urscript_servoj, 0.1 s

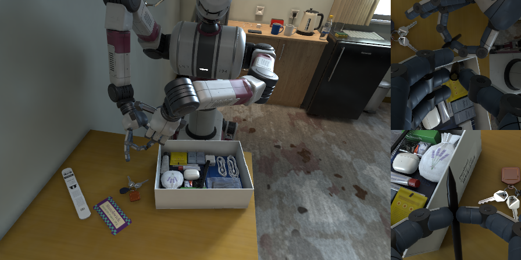R joints 157 4 -6 129 118 -44 -65, 579 -155 127, 52 55 -65, 61 -78 -17, 2, tips 0 -12 128, 23 78 145, 0 8 131, -23 78 145. L joints 112 -2 101 46 119 96 -129, 613 -105 241, -38 -40 -83, -93 12 36, 8, tips 0 12 145, 23 -11 146, 0 -14 147, -23 -11 146. Torso joints 119. Camera 1181 72 726, -78 -7 -62, -14 99 6
servoj([2.7413, 0.0742, -0.1002, 2.2553, 2.0596, -0.7735, -1.1321]) # right
rq_move(251) # right
set_thumb([0.000, -0.012, 0.128]) # right
set_index([0.023, 0.078, 0.145]) # right
set_middle([0.000, 0.008, 0.131]) # right
set_ring([-0.023, 0.078, 0.145]) # right
servoj([1.9577, -0.0319, 1.7634, 0.8058, 2.0790, 1.6795, -2.2505]) # left
rq_move(239) # left
set_thumb([0.000, 0.012, 0.145]) # left
set_index([0.023, -0.011, 0.146]) # left
set_middle([0.000, -0.014, 0.147]) # left
set_ring([-0.023, -0.011, 0.146]) # left
set_torso([0.119])

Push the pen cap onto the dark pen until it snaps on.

servoj([2.7197, 0.1309, -0.1089, 2.2559, 2.0108, -0.8930, -1.2380]) # right
rq_move(255) # right
set_thumb([0.000, 0.001, 0.120]) # right
set_middle([0.000, -0.014, 0.114]) # right
servoj([1.9562, -0.0599, 1.7644, 0.7511, 2.0826, 1.6990, -2.2875]) # left
rq_move(255) # left
set_thumb([0.000, 0.010, 0.145]) # left
set_index([0.023, -0.012, 0.146]) # left
set_middle([0.000, -0.010, 0.145]) # left
set_ring([-0.023, -0.012, 0.146]) # left
